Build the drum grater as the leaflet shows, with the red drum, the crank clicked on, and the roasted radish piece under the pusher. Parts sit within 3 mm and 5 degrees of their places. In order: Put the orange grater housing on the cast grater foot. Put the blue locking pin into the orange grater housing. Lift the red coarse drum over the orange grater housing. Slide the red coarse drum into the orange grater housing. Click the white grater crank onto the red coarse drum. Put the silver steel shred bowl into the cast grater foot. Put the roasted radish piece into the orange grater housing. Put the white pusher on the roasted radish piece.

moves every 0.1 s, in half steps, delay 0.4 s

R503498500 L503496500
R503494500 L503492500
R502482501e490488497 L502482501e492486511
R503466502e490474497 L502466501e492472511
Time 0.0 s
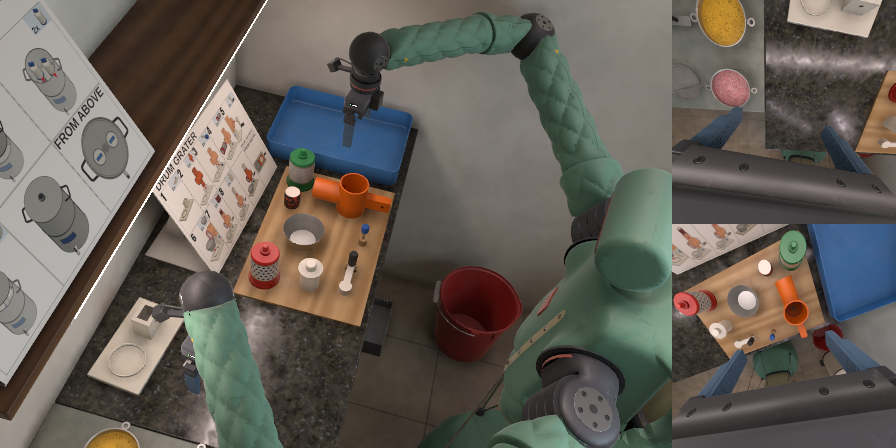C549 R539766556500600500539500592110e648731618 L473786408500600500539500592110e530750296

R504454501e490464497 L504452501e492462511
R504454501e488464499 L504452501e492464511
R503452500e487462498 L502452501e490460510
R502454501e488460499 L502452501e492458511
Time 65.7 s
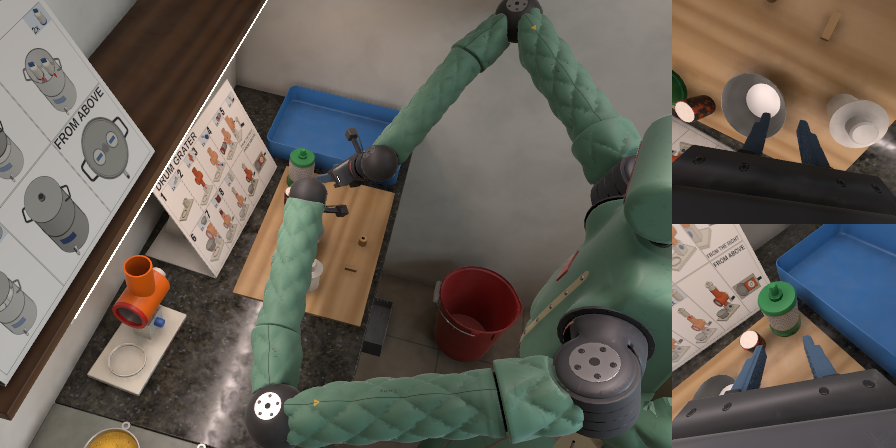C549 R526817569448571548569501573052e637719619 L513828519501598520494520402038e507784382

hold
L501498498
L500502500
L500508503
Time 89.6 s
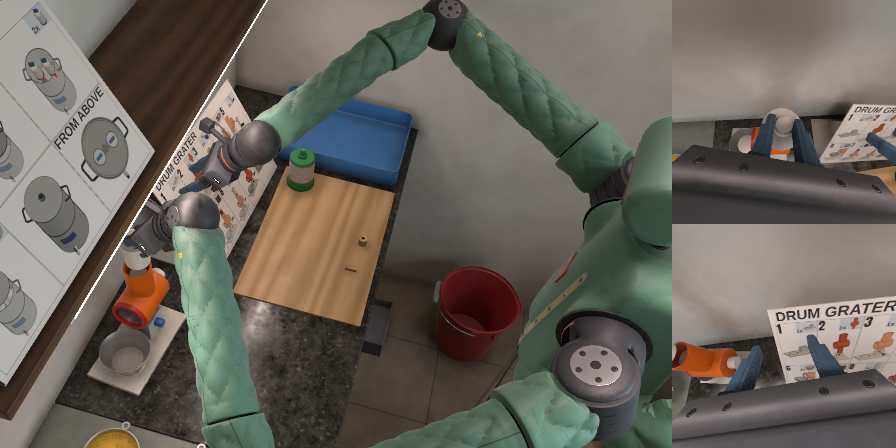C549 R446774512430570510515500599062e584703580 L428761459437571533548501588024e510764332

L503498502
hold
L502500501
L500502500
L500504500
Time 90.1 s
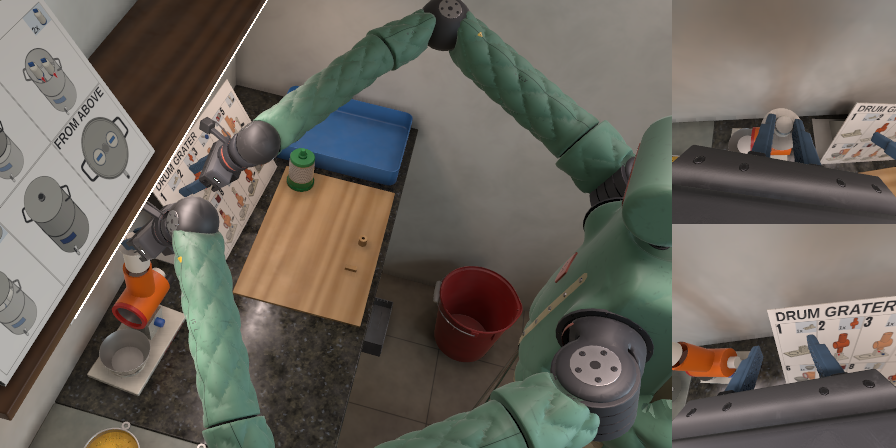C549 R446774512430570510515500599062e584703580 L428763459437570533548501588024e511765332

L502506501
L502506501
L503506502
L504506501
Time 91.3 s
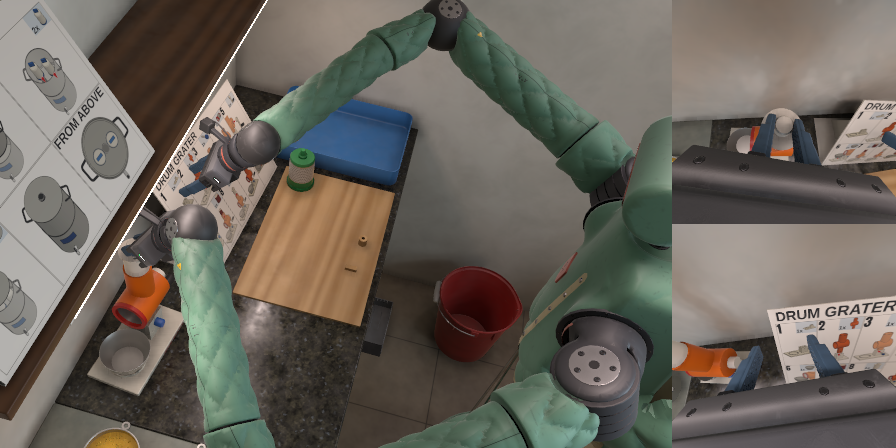C549 R446774512430570510515500599062e584703580 L427768459437570533548501588024e512768332

L503504502
L504500501
hold
hold
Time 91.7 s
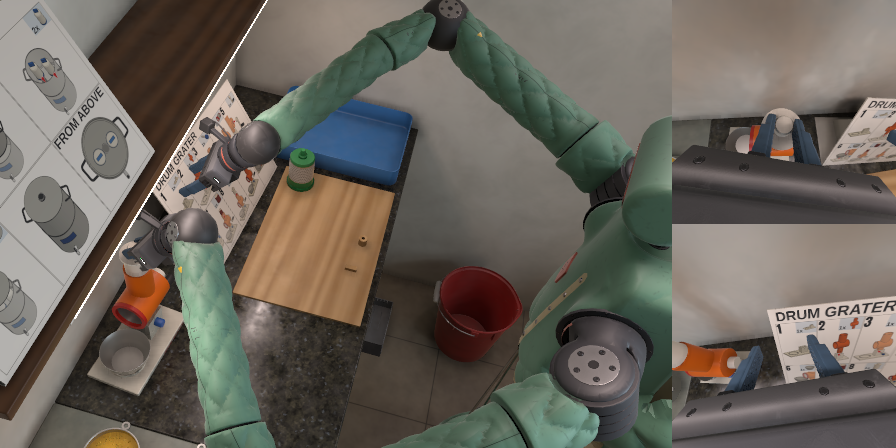C549 R446774512430570510515500599062e584703580 L427770459437570533548501588024e512769331

hold
L503500502501500498522
hold
L503500502498500499500
L502498501
hold
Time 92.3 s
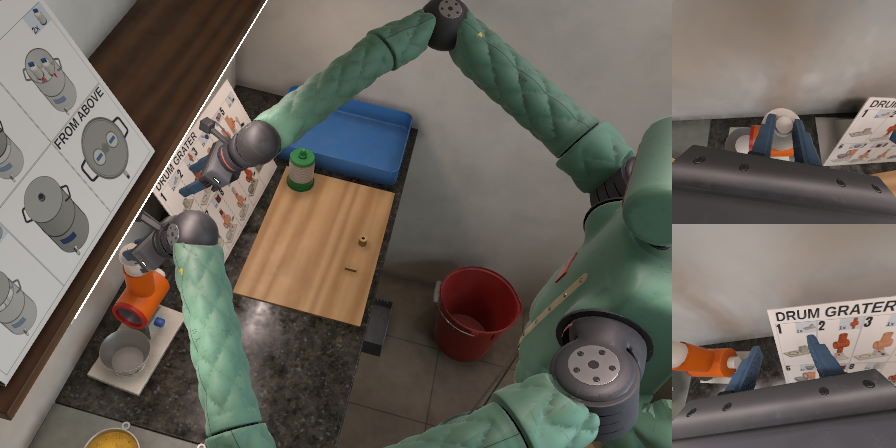C549 R446774512430570510515500599062e584703580 L427771459437570534548500588024e512770331

hold
L508490499
L516484494
L527470490
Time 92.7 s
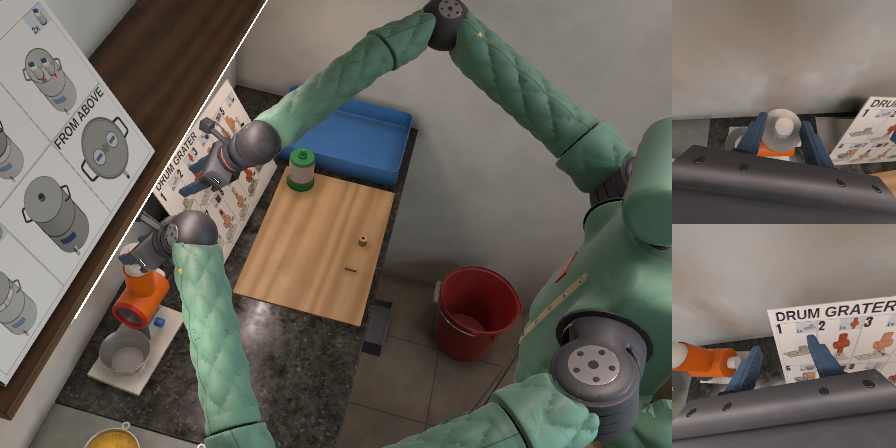C549 R446774512430570510515500599062e584703580 L427772459438571533548501588046e512770331

L542454483e501484488
L558440480e502478484
L571430479e503476478
L576428483
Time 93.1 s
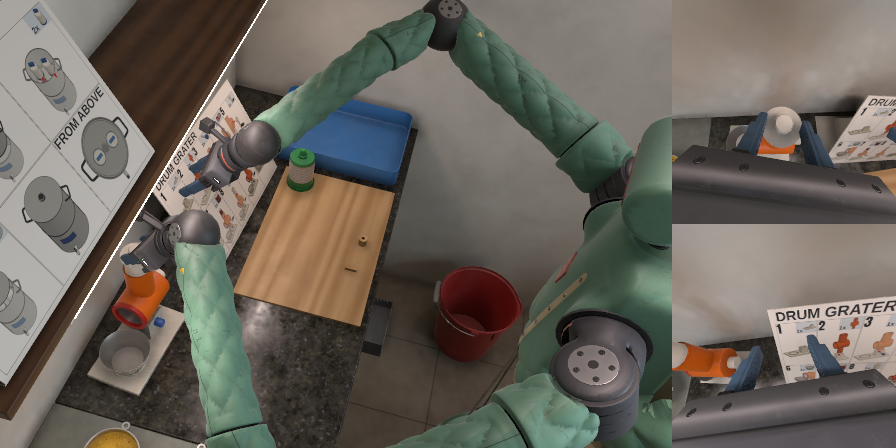C549 R446774512430570510515500599062e584703580 L429770458438571533548501588046e512769331

L575428484
L565442487
L547456492
L530474496
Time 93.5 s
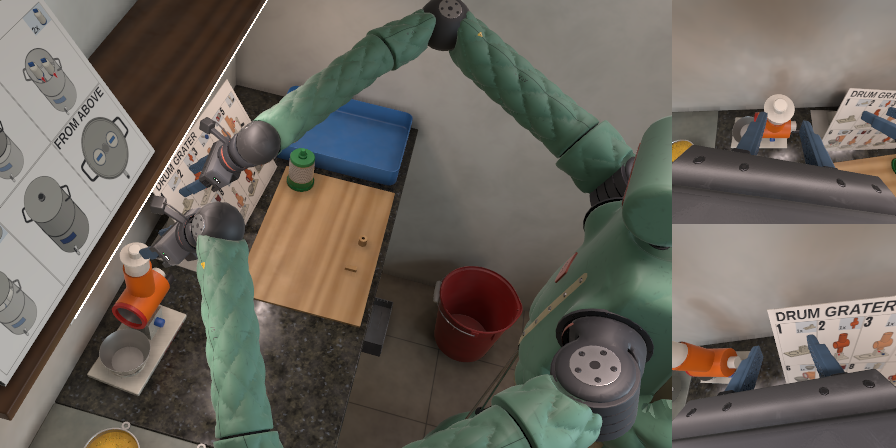C549 R446774512429570510515500599062e584703580 L443756454437570533548501588046e514763324

hold
L504494501
hold
hold
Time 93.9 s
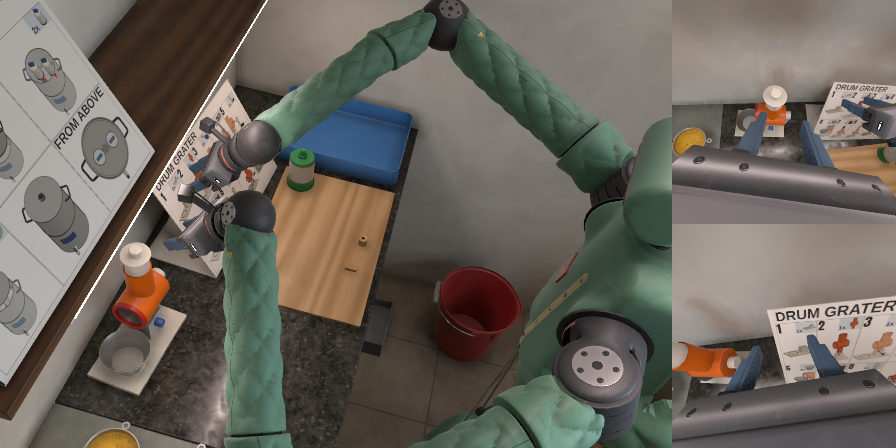C549 R446774512430570510515500599062e584703580 L453747452437570533548501588046e514760322

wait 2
L504494501
hold
L504496501
hold
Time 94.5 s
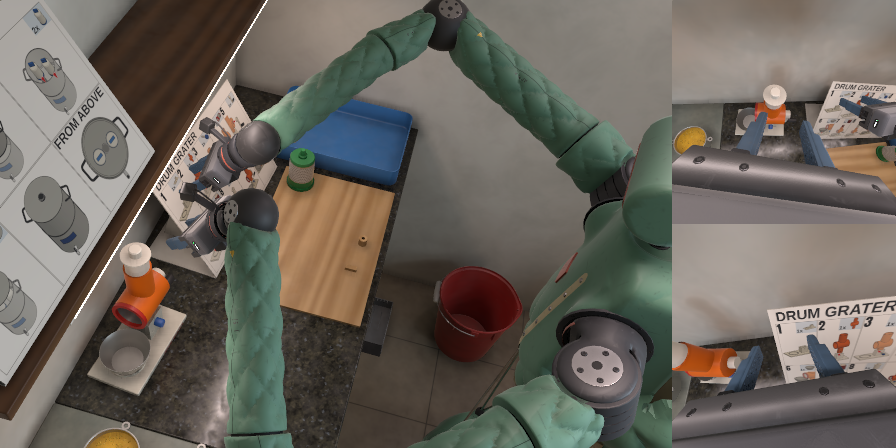C549 R446774512430570510515500599062e584703580 L454746452438571533548501588046e514759322

hold
hold
hold
hold
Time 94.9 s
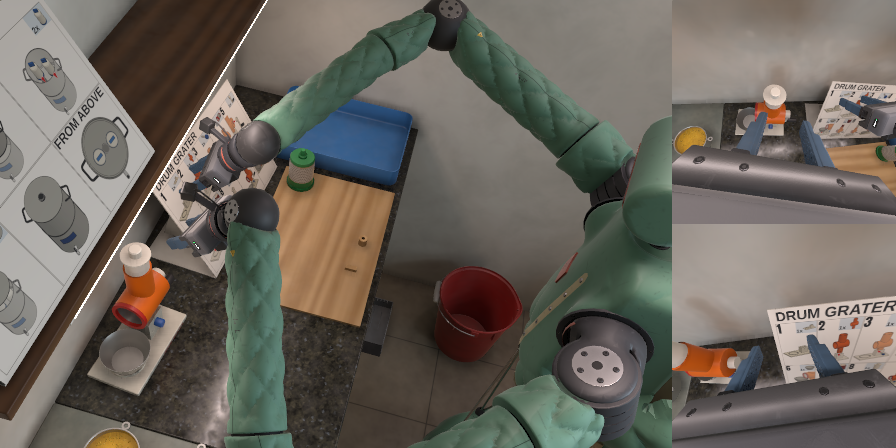C549 R446774512430570510515500599062e584703580 L454746452438571533548501588046e514759322

hold
hold
hold
hold
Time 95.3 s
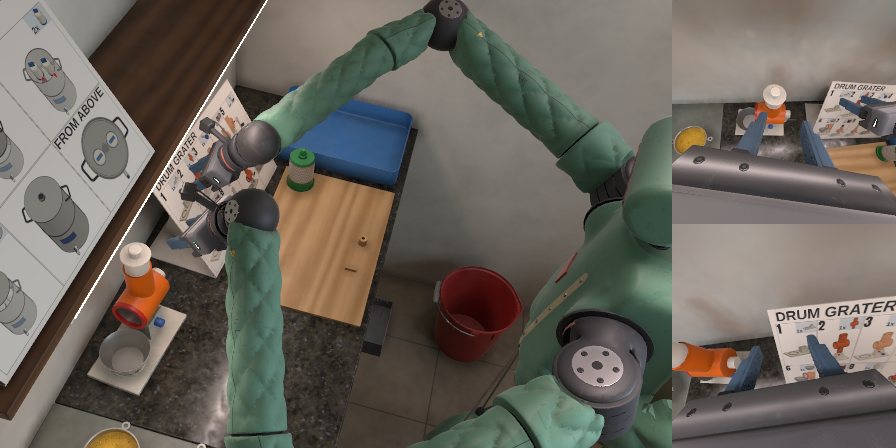C549 R446774512430570510515500599062e584703580 L454746452438571533548501588046e514759322

hold
hold
hold
hold
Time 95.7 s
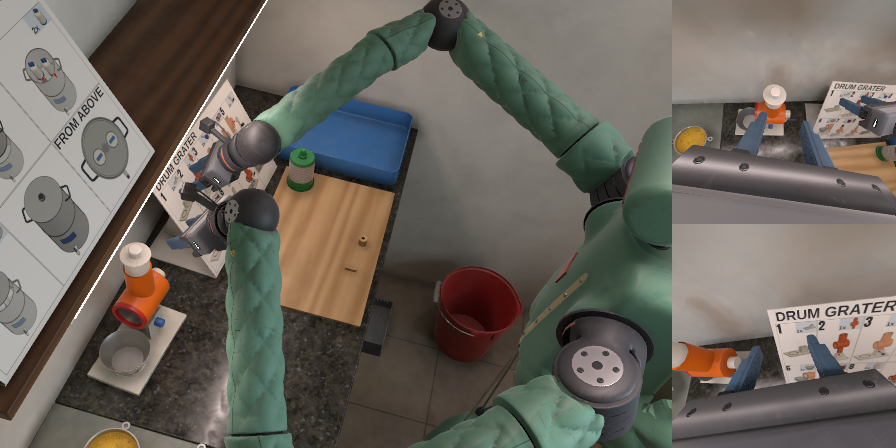C549 R446774512430570510515500599062e584703580 L454746452438571533548501588046e514759322

done
